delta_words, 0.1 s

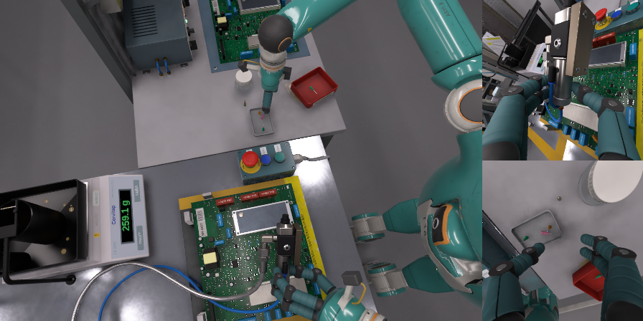R 59 702 452, 1 100 0, 20 0 98, 55, tips 0 -37 145, 12 35 147, -12 35 147. L 67 597 -5, -74 45 50, 66 65 38, 22, tips 0 20 145, 12 -19 146, -12 -19 146. Camera 737, -2 93 35, 100 3 0

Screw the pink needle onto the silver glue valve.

R up 5 tipaway 0 open 1i500500500m500500500 L right 1 up 1 tipaway 0 close 15t500472487i500519493m500525489
